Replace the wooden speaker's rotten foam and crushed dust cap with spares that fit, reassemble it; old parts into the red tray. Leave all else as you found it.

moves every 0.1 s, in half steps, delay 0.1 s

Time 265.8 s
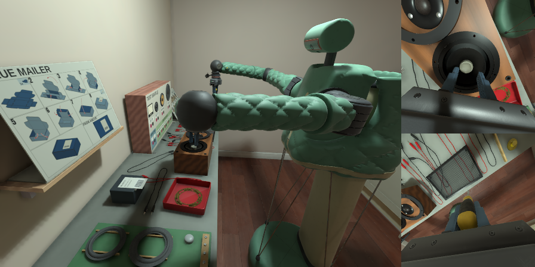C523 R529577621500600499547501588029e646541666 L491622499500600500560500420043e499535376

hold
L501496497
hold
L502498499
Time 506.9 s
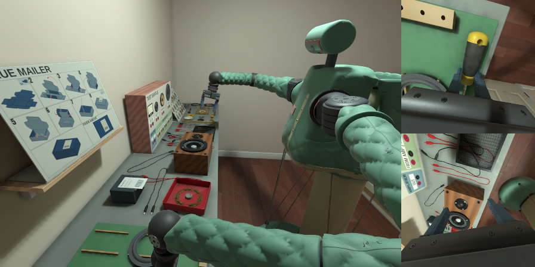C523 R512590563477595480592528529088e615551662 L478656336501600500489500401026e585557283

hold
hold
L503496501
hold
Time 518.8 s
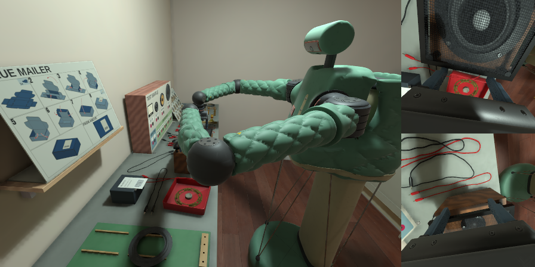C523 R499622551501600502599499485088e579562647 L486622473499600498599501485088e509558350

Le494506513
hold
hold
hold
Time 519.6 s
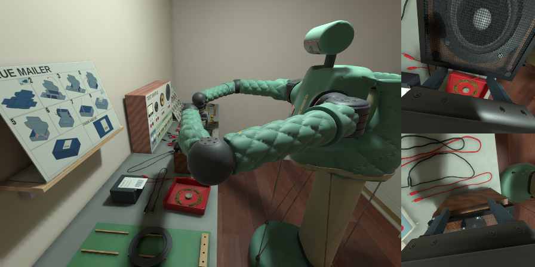C523 R498623551502600502599499485088e579562647 L486623473499600498599501485088e509559350

R498506478 L507508517
R498506478 L507506517
R500508477 L507510517
R498512478 L507514517
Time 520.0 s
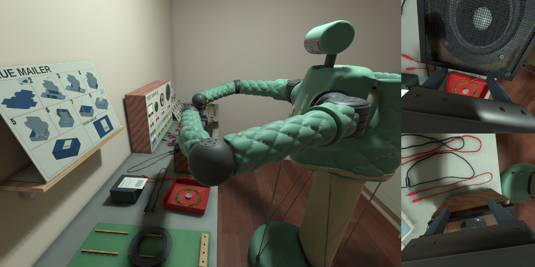C523 R498625551502600502599498485088e579563647 L486624473499600498599500485088e509559350

R498514478 L507516517
hold
R499500498500500500500 L499500498500500500500
R499498498
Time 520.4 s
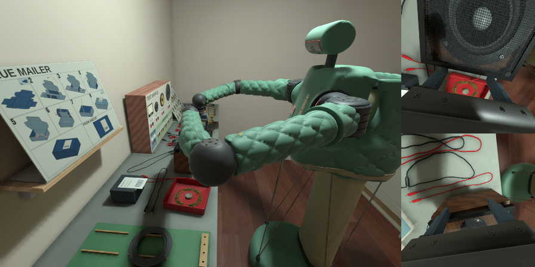C523 R498625552502600502599498485088e579563646 L486625473499600498599501485088e509560350

hold
hold
hold
hold
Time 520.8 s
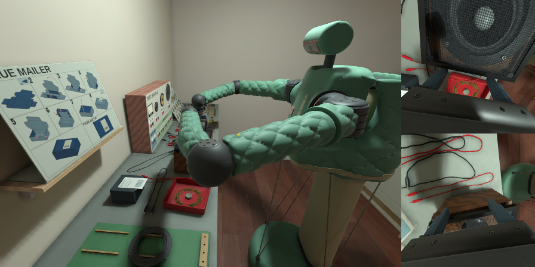C523 R498625552502600502599498485088e579563647 L486625473499600498599500485088e509560350

R503492498
R506488503498500501500 L504496491502500499500
R509478511498500504500 L504492484503500498500
R507452517498500504500 L503470482504500500500
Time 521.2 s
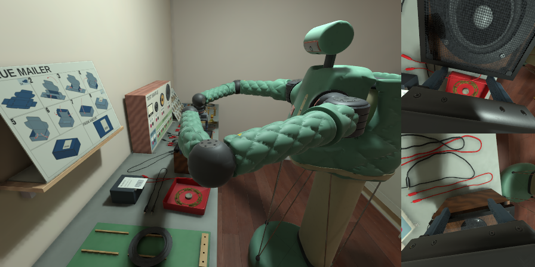C523 R499623553501600501599500485088e581563648 L486624471500600499599500485088e510560348

R507422517498500501522 L501446483503500501522
R519404521 L502426480
R533402525e525464515 L506414478
R543410526e531464517 L520416472
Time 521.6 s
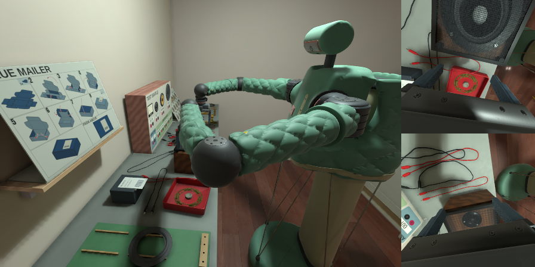C523 R503605558500600500599500485110e587556652 L487610467500600501599500485110e512553343

R545420522 L532420465
R536444514 L534434463
R523464507 L528442469
R509484504 L519462477
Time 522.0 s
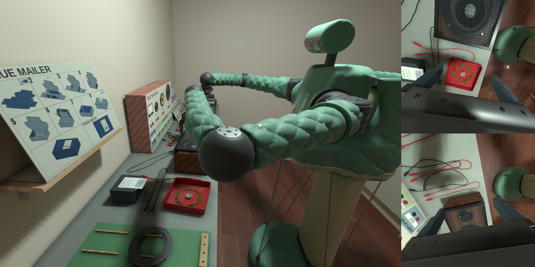C523 R510593562500600500599500485110e593551655 L493596461499600501599501485110e515547337

L511478487
L505488492
hold
hold
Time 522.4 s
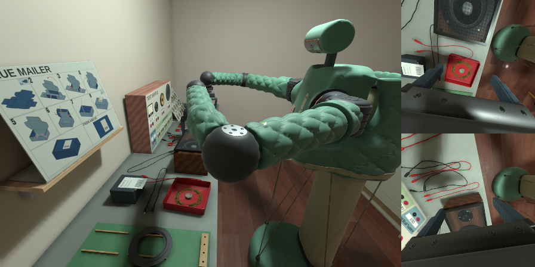C523 R510592562500600500599500485110e595550655 L495592459500600500599500485110e517545335

hold
L503498498
hold
L503500498
hold
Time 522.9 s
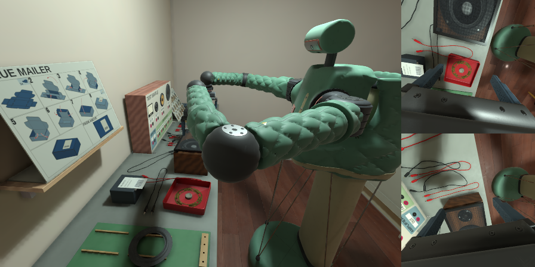C523 R511592562500600500599500485110e595550655 L495592459500600500599500485110e517545335

hold
hold
hold
hold
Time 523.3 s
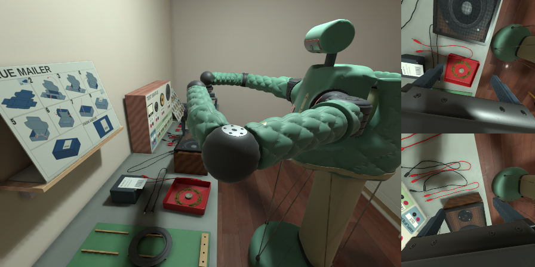C523 R511592562500600500599500485110e595550655 L495592459500600500599500485110e517545335

hold
hold
hold
hold
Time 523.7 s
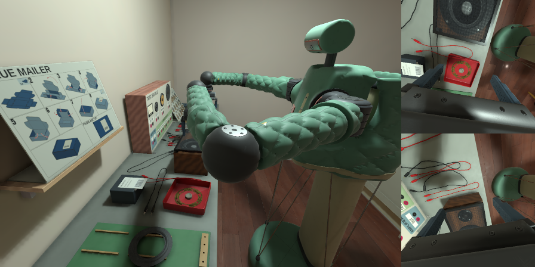C523 R511592562500600500599500485110e595550655 L495592459500600500599500485110e517545335

done
